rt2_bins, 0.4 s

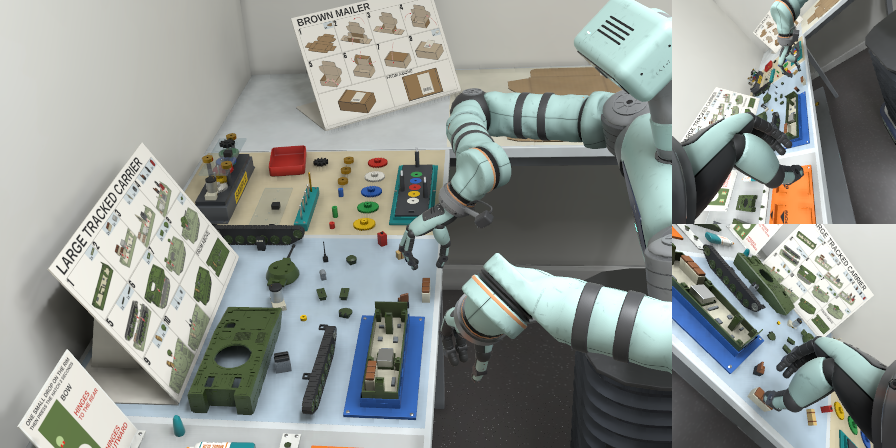R 470 -47 91, 0 1 -100, 100 3 0, 30, tips 13 18 105, 18 61 106, 3 60 105. L 394 349 204, 0 0 -100, -53 85 0, 26, tips 13 -20 104, 18 -59 105, 4 -58 105. Base. Camera 381 1170 919, 17 -84 -52, -99 -14 -9

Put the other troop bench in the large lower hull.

0 130 114 105 128 128 127 210 128 134 127 128 125 127 128 126 128 128 128 128 128 128 128 172 128 128 128 128 128 128 128 128 128 128 128 128
